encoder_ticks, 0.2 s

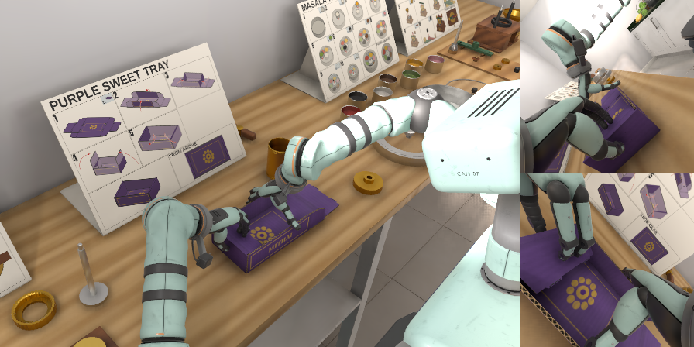R joints 94 49 -77 107 96 -95 111, 515 -70 27, -24 2 -97, 97 -2 -24, 81, tips 14 -31 89, 18 110 90, 3 111 91. L joints 59 34 -26 91 119 -92 -17, 522 43 48, -1 -29 -96, 3 96 -29, 32, tips 13 -17 104, 18 -61 105, 3 -61 105. Torso joints 181. Base. Camera 45 518 784, 51 -58 -64, -72 -69 4
3121,2607,1168,3261,3142,967,3311,81,14,-31,89,18,110,90,3,111,91,2717,2437,1757,3085,3405,998,1859,32,13,-17,104,18,-61,105,3,-61,105,181,0,0,2048

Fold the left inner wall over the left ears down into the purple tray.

3111,2605,1163,3267,3117,972,3313,81,11,-25,94,18,108,91,3,110,90,2751,2442,1708,3077,3379,973,1902,29,14,-20,104,18,-61,105,3,-61,106,180,0,0,2048
